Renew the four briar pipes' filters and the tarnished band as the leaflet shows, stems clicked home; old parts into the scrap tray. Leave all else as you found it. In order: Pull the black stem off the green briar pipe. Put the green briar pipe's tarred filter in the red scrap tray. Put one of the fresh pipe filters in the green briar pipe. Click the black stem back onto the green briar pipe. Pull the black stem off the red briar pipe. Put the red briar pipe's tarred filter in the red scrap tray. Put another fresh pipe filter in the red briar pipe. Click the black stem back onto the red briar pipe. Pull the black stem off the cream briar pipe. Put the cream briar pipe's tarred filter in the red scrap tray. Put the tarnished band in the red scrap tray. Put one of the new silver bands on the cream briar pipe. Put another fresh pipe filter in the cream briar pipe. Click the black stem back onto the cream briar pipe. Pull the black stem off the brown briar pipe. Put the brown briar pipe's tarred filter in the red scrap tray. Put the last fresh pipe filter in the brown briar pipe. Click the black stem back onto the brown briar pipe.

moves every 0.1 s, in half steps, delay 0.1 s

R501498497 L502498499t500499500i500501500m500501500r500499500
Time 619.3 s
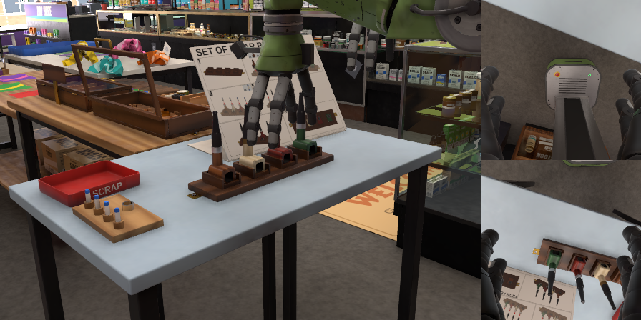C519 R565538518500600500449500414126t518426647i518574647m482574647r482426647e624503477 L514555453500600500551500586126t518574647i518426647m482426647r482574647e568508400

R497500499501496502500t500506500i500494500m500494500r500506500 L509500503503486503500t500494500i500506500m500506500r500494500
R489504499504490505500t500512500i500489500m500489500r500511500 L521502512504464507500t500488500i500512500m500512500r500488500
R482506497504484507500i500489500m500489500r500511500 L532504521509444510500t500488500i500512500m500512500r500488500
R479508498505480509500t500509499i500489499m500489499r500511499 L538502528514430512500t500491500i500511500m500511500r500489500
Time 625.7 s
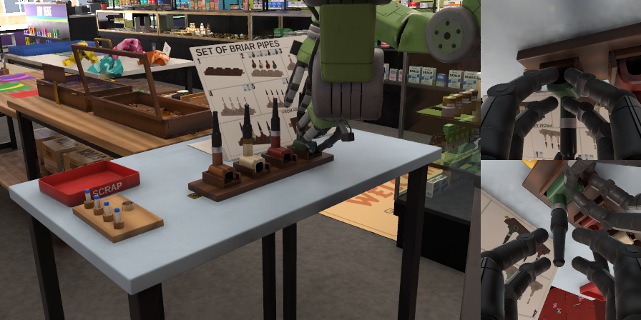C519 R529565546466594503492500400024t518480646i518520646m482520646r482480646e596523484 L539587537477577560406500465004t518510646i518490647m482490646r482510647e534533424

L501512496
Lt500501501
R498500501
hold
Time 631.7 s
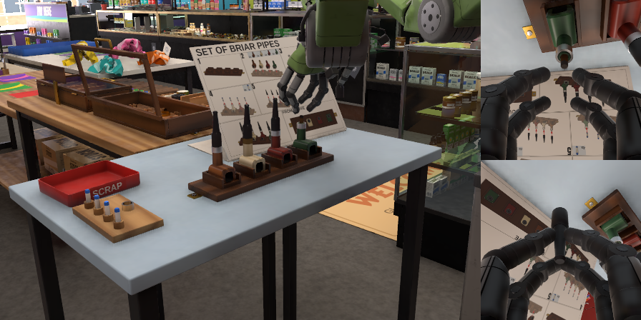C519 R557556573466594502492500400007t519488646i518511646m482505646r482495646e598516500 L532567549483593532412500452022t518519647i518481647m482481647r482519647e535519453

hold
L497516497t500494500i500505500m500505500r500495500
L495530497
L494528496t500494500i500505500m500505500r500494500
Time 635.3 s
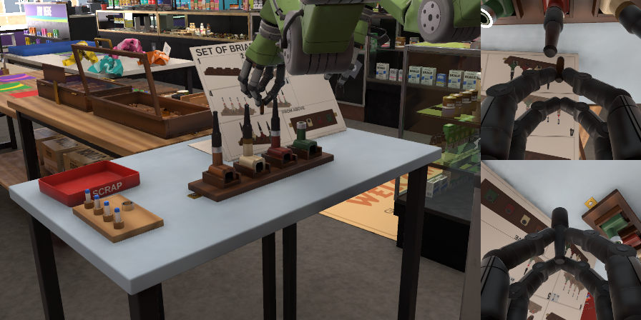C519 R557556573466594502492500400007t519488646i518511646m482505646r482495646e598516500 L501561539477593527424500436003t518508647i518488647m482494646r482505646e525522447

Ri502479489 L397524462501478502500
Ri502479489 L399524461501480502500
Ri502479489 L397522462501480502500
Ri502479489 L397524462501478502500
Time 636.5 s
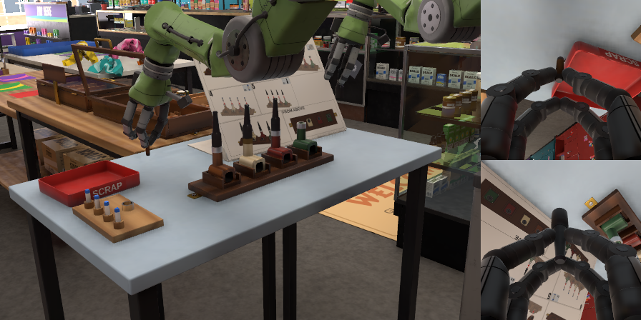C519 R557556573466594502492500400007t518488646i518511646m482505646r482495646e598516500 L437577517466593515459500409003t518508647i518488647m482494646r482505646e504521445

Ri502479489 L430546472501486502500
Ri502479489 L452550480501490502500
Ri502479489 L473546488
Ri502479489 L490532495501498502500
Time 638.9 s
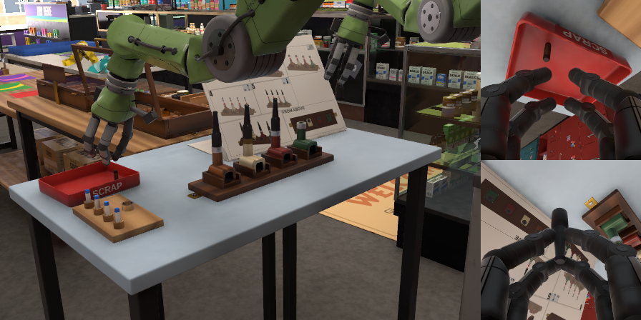C519 R557556574466594502492500400007t518488646i518511646m482505646r482495646e598516500 L424579502465593514464500407023t518519647i518480647m482484646r482515646e501523437

L484498390499506498500
L486506397497506499500
L489516426497504499500
L495524459
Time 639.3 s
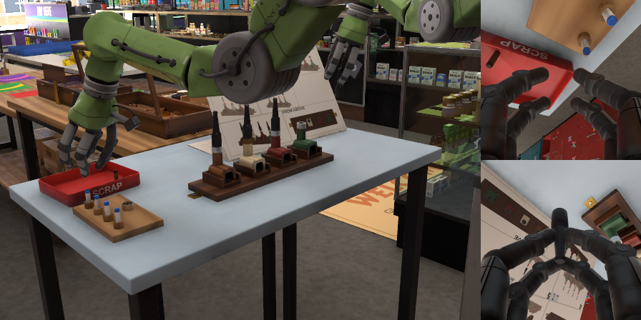C519 R557555573466594502492500400007t518488646i518511646m482505646r482495646e598516500 L421579481467593515459500409024t518520647i518479647m482481646r482520646e504527426

L499520484
L500508494
L501500497500500500500
hold
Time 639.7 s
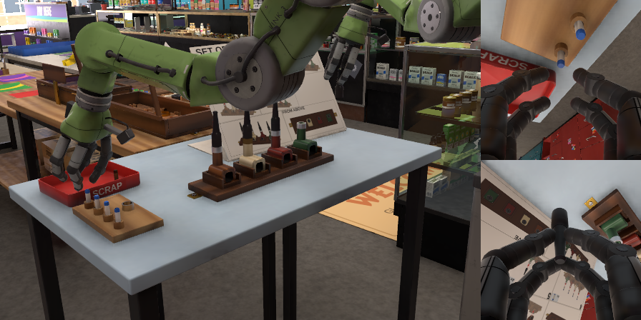C519 R557556573466594502492500400007t518488646i518511646m482505646r482495646e598516500 L420582477467593515459500409024t518520647i518479647m482481646r482520646e505528425

L501502497t500497500i500503500m500502500r500498500
L502516499t500495500i500505500m500505500r500495500
L500530500t500495500i500505500
L500528500t500495500i500505500m500505500r500495500
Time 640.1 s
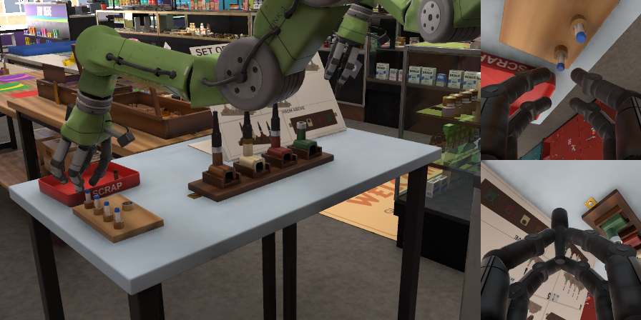C519 R557556573466594502492500400007t518488646i518511646m482505646r482495646e598516500 L420585478468594515459500409016t518516647i518483647m482484646r482516646e505528426

L500514500t500495500i500505500m500505500r500495500
Lt500495500i500505500m500505500r500495500
Lt500495500i500505500m500505500r500495500
Lt500495500i500505500m500505500r500495500
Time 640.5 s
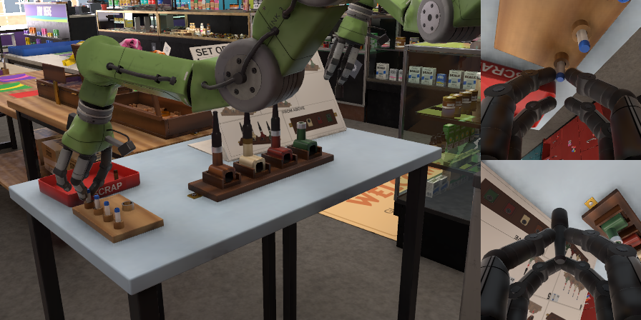C519 R557556573466594502492500400007t518488646i518511646m482505646r482495646e598516500 L420587478468593515459500409007t518511647i518488647m482489647r482511647e505528426

L501496497t500500499i500501500m500505500r500495500
L501480497t500501499i500500499m500505500r500495500
L502458499t500496498i500506497m500503498r500497498
L503430501500502500500t500490497i500512495m500508496r500492496
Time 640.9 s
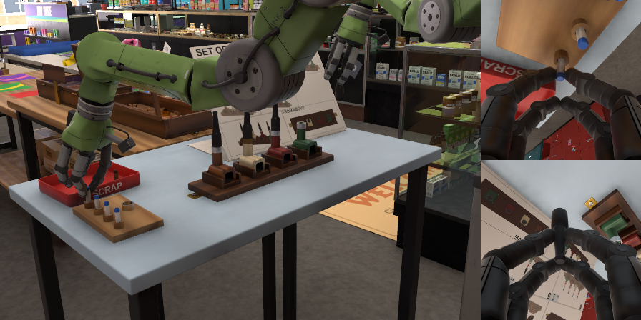C519 R557556573466594502492500400007t518488646i518511646m482505646r482495646e598516500 L420583478467593515459500409007t518511646i518488647m482493647r482507647e505528425

L509410503t500486495i500518493m500514492r500486492
L531408517500506500500t500487494i500519492m500514492r500486492
L555418535499510498500m500514493r500486493
L575436550499512498500
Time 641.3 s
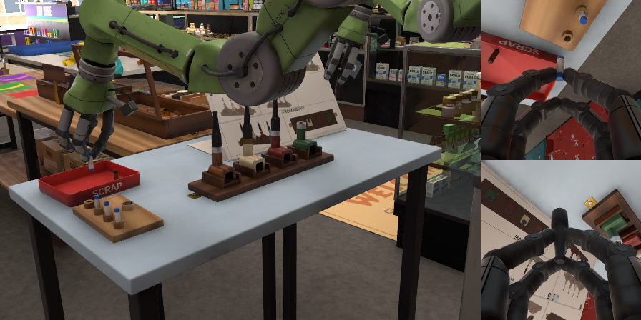C519 R557556573466594502492500400007t518488646i518511646m482505646r482495646e598516500 L426566481468593516455500411003t518508646i518489647m482495645r482505645e506526426

L585450557500514500500t500488495
L590458557500516500500
L592456557499516498500
L590456559499516498500
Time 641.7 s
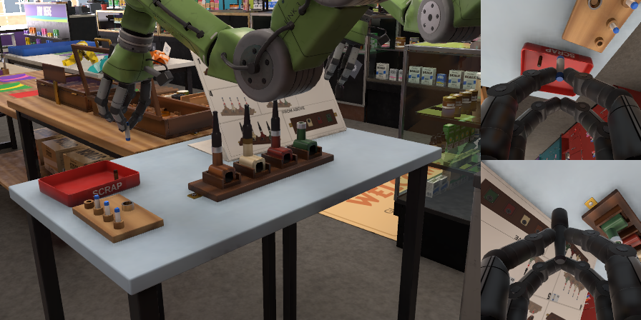C519 R557556573466594502492500400007t518488646i518511646m482505646r482495646e598516500 L444556493469593519446500416003t518508647i518489647m482495645r482506645e512525428

L590458557499518498500
L592460559499518498500
L592464559499516498500
L595476560500516500500
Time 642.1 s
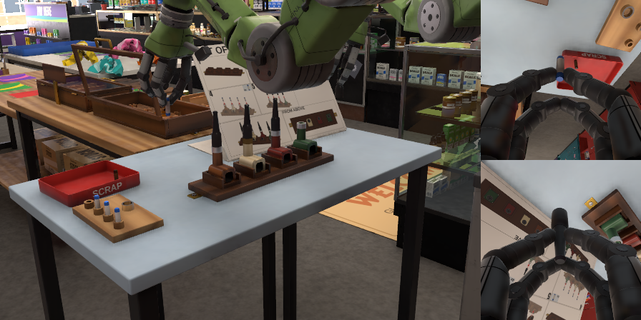C519 R557556573466594502492500400007t518488646i518511646m482505646r482495646e598516500 L462548505472593522437500422003t518508647i518489647m482495645r482506645e516523432

L595486560500516500500
L597496559499516498500
L595500560501516497500
L595502560502516499500
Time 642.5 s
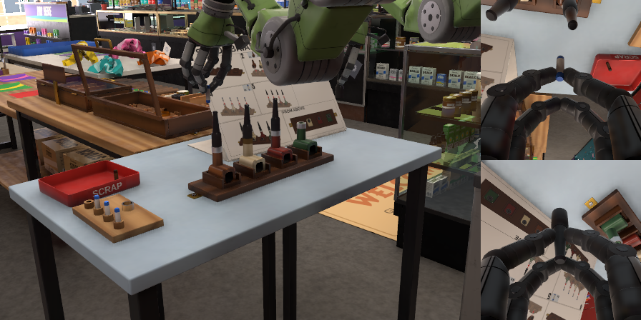C519 R557556573466594502492500400007t518488646i518511646m482505646r482495646e598516500 L482547518475593525429499430003t518508647i518489647m482495645r482506645e520522437

L595502560502516499500
L597500559502518499500
L597502559501518497500
Rt501515493i499479490 L595502560501516497500
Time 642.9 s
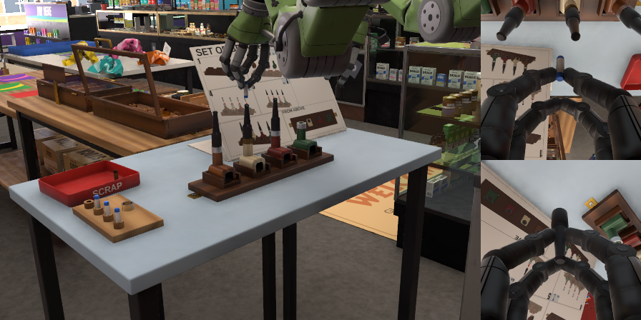C519 R557556573466594502492500400007t518488646i518511646m482505646r482495646e598516500 L502547531478593528421499439003t518508647i518489647m482495645r482506645e526521444

L594502558501516497500
L594500558502516499500
L594504556502516499500
L579522548502514499500
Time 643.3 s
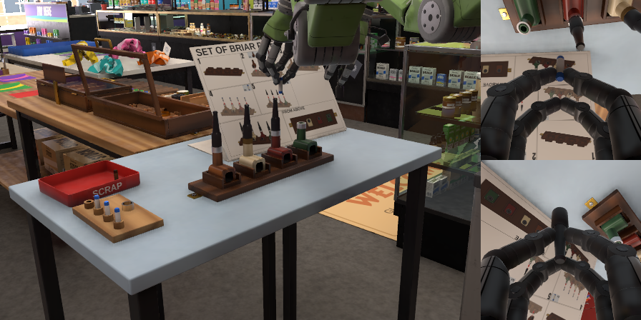C519 R557556574466594502492500400007t519488646i518511646m482505646r482495646e598516500 L522548544481594530415499448003t518508647i518489647m482495645r482506645e532517453

L560540537502510499500
L534554521502506499500
L513556506
L501552497
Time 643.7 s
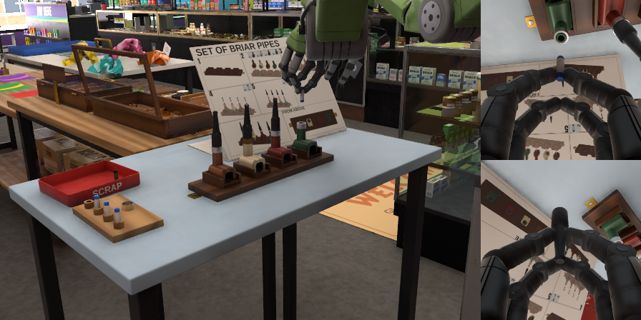C519 R557556574466594502492500400007t519488646i518511646m482505646r482495646e598516500 L531558550482594531412499452003t518508647i518489647m482495645r482506645e535518455

L499542496
L499524496
hold
hold
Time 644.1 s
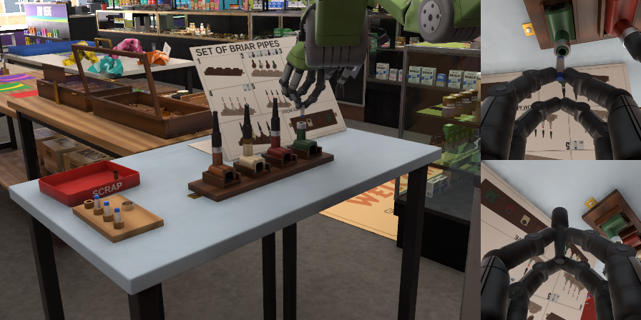C519 R557556573466594502492500400007t519488646i518511646m482505646r482495646e598516500 L531564550482593531412500452003t518508647i518489647m482495645r482506645e535519454

hold
hold
L497498497
L496498495
hold
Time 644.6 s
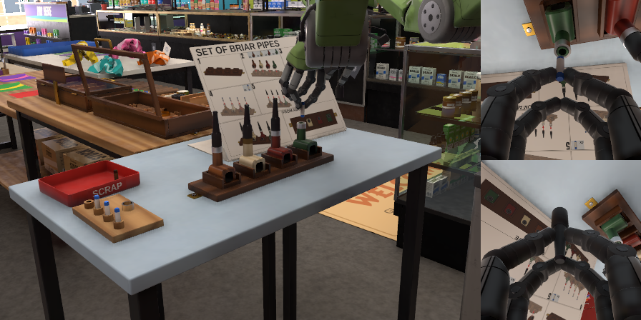C519 R557556574466594502492500400007t519488646i518511646m482505646r482495646e598516500 L531564550483593531412500452003t518508647i518489647m482495645r482506645e535520454

hold
hold
L499506498
L499514496
L499516496
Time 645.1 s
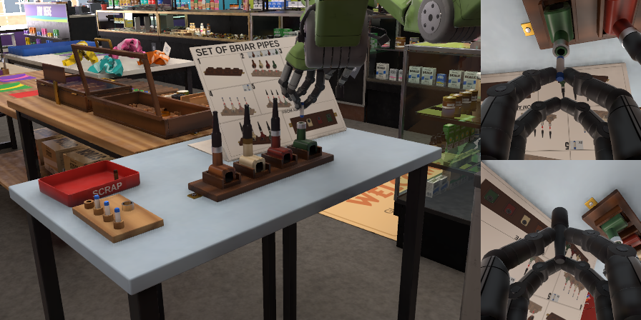C519 R557556574466594502492500400007t519488646i518511646m482505646r482495646e598516500 L530565549482593531412500452003t518508647i518489647m482495645r482506645e534520454

L499512496
L499508498
L499508496
hold
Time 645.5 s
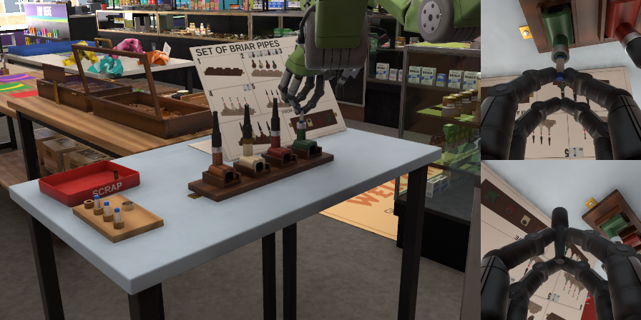C519 R557556574466594502492500400007t519488646i518511646m482505646r482495646e598516500 L530568549483593531412500452003t518508647i518489647m482495645r482506645e534520453

hold
hold
L499512498t500494497i500509496m500507497r500493497
L501522497t500499500i500501500m500501500r500499500
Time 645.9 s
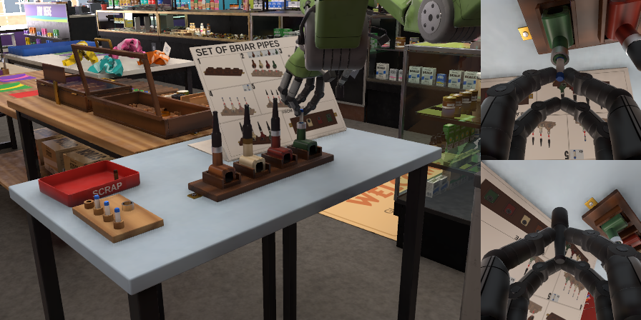C519 R557556574466594502492500400007t519488646i518511646m482505646r482495646e598516500 L530568549483593531412500452003t518508647i518489647m482495645r482506645e534521453

L501518496t500501500i500499500m500499500r500501500
Lt500502500i500499500m500498500r500502500
Lt500502499i500498499m500498499r500502499
R496498495 L499494498t500503500i500498500m500498500r500502500
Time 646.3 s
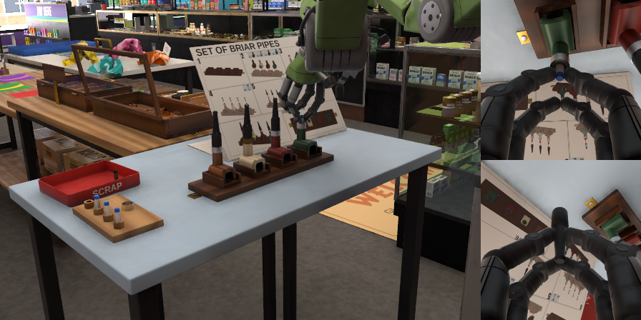C519 R557556574466594502492500400007t519488646i518511646m482505646r482495646e598516500 L530572549483593531412500452008t518511647i518487647m482492646r482508646e534521453

R484496482 L499478498t500506500i500494500m500493501r500507501
R466496465 L503460491502502499500i500496500m500492501r500508501
R446494448 L515462462508502504500i500498500
R431494436 L526480431515502508500
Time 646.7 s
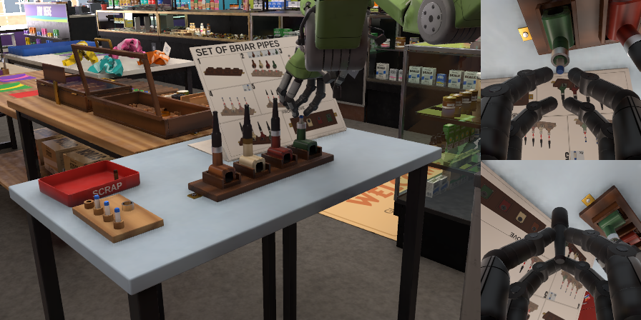C519 R552555569466594502492500400007t519488646i518511646m482505646r482495646e597518496 L531567548483593533412500453018t518516647i518483647m482486646r482514646e535522450

R425492430 L516508411520506510500
R427492429501498502500t499515493i501479489 L495530405523510512500
R434496431i501479489 L475548409525512511500
R442498437t499519491i501474486m500473484r500527484 L465556419525514511500m500499500r500501500
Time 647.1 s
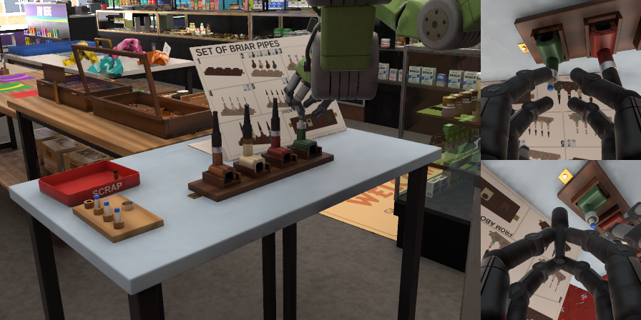C519 R537554556466594503492500400007t519488646i518511646m482505646r482495646e595520490 L532569531478586547410500457018t518517647i518483647m482484646r482516646e533532424

R458498448t500518491i501475486m500474484r500526484 L460560439520512510500
R474498464t500517492i501476488m500475486r500525486 L461560462517510507500
R489498480t500515493i501479489m500478487r500522487 L467548488
Ri501479489 L478534503505502503500
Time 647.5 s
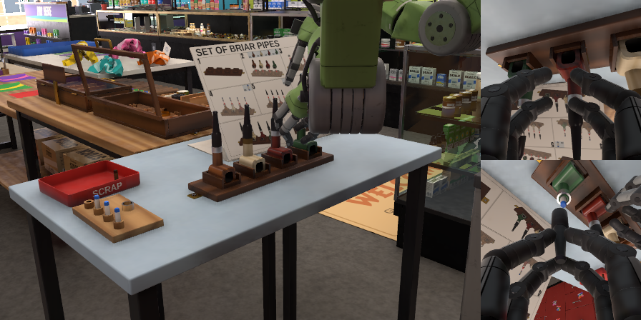C519 R529554546466594503493500400006t518488646i518511646m482505646r482495646e594521487 L524581521478578559406500465018t518517647i518483647m482483646r482517646e530535407

Ri501479489 L489516510
Ri501479489
hold
hold
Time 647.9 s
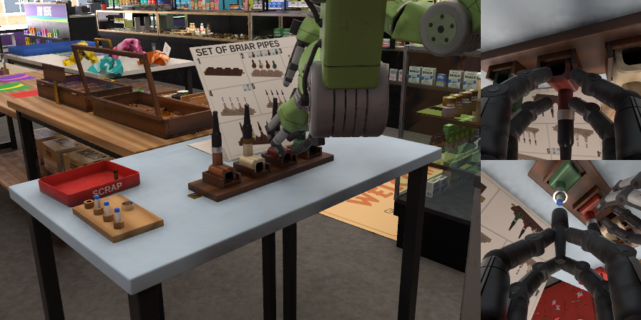C519 R529554546466594502493500400007t518488646i518511646m482505646r482495646e595521487 L522584523477577560406500465018t518517647i518483647m482483646r482517646e530535408

hold
hold
R501500497
R503498497 L502500499
hold
